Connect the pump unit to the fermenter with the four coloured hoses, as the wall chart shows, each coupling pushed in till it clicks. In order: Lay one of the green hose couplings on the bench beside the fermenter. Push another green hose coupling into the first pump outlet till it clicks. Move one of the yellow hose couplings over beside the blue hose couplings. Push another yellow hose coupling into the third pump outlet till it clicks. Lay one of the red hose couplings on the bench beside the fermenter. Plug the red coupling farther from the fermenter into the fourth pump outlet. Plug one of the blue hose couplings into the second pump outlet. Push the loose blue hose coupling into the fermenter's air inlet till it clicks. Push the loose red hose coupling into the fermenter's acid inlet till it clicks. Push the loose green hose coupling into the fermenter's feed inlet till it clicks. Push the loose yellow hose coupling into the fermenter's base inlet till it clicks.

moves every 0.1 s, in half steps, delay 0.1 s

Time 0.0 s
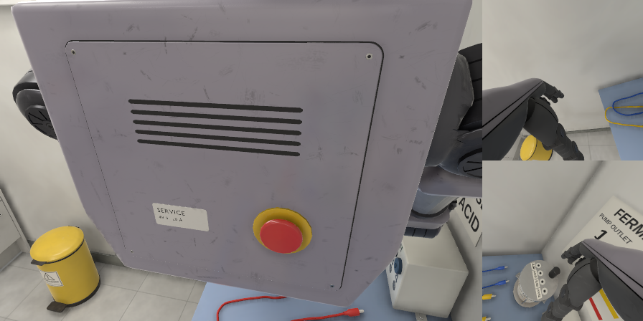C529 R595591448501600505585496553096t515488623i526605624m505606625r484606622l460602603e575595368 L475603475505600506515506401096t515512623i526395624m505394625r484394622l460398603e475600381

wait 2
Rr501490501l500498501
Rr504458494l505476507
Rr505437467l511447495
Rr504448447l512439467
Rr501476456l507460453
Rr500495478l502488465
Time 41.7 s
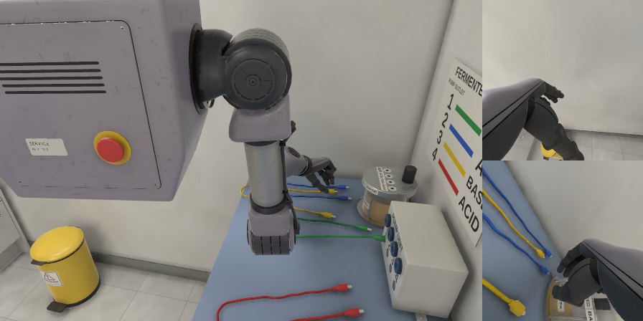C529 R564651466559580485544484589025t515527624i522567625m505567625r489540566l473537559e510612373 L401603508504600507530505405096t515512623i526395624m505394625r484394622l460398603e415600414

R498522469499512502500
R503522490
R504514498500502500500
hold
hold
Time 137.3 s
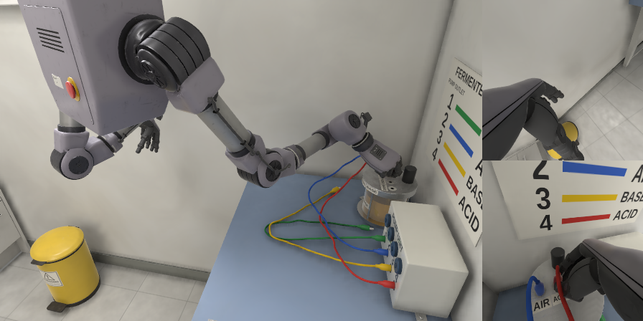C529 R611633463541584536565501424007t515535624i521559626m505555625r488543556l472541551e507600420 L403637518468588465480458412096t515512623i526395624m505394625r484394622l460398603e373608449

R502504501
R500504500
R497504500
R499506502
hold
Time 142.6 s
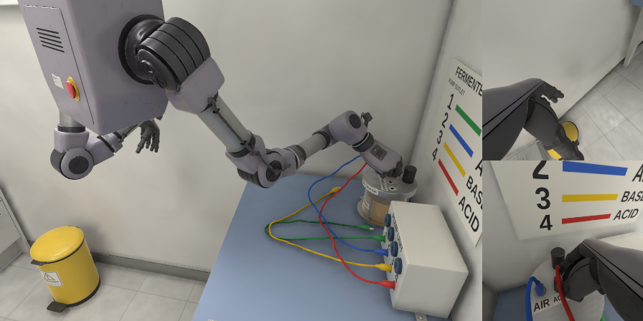C529 R611633463540584536565502424007t515535624i521559626m505555625r488543556l472541551e507600420 L403637518468588465480458412096t515512623i526395624m505394625r484394622l460398603e373608449

R501506498
hold
R500508500
R500506497
R501504496
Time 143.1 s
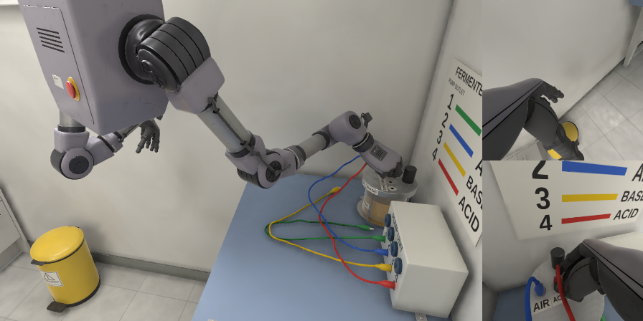C529 R611633463541584537565502424007t515535624i521559626m505555625r488543556l472541551e507600419 L403637518468588465480458412096t515512623i526395624m505394625r484394622l460398603e373608449

R501504496
R499502494
R498500493
R498502493
R498500493
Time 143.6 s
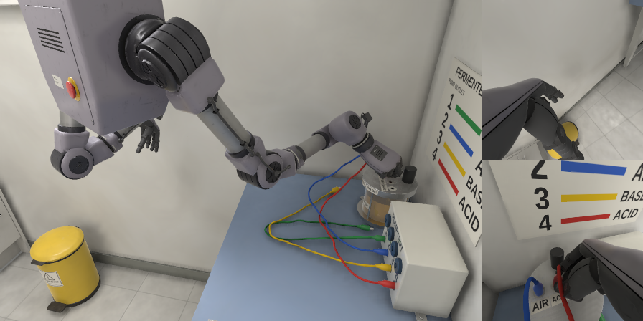C529 R611633462540584537565502424007t515534624i521559626m505554624r488543556l472541551e507600419 L403637518468588465480458412096t515512623i526395624m505394625r484394622l460398603e373608449

R498500496
R501502498
R501506498
R500508500
R498510499
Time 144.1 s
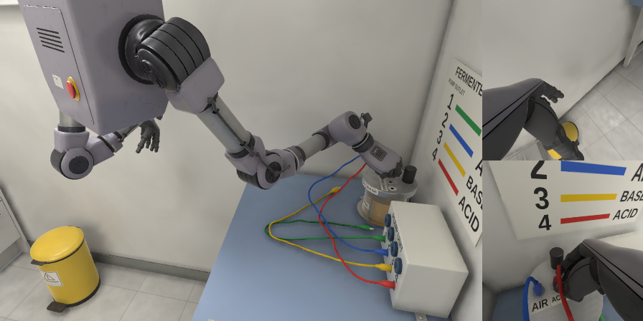C529 R611633462541584537565502424005t515534624i521559626m505551622r488543556l472541551e507600419 L403637518468588465480458412096t515512623i526395624m505394625r484394622l460398603e373608449

hold
R496506499
R497506500
hold
hold
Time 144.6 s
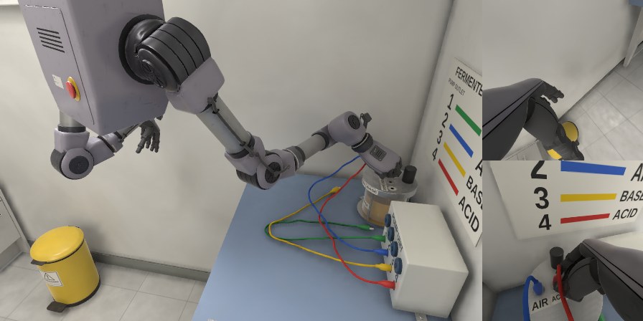C529 R610634462541584537565502424005t516535624i521559626m505550622r488543556l472541551e506600419 L403637518468588465480458412096t515512623i526395624m505394625r484394622l460398603e373608449

R498508499
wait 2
R496506502
hold
R497506500
hold
R497508500
hold
R496508502
R495506504
R496506502
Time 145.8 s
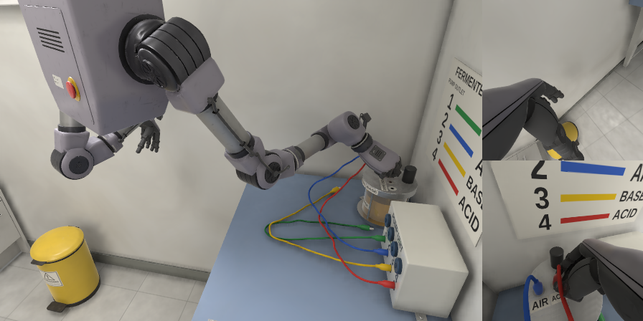C529 R610634462541584536565501424004t516535624i522559626m505550622r488543556l472541551e506600419 L404637518468588465480458412096t515512623i526395624m505394625r484394622l460398603e373608449

hold
R497508500
hold
R496510502
R496508505
R496506505
R496506502
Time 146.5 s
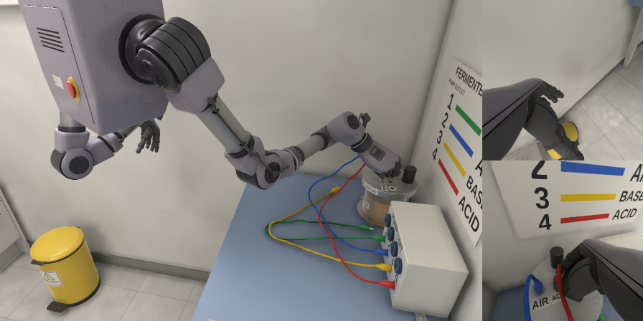C529 R610634463541584536565501424004t516536624i522560626m505550622r488543556l472541551e506600419 L404637518468588465480458412096t515512623i526395624m505394625r484394622l460398603e373608449

R497508500
hold
R497510500
R496510502
R498506506
